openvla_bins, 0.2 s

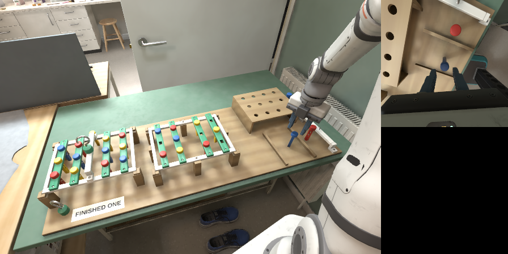R 381 3 707, 3 71 70, 67 51 -54, 36. Base. Camera 632, -3 -71 -70

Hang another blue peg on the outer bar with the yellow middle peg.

130 128 128 128 129 129 84 128 128 128
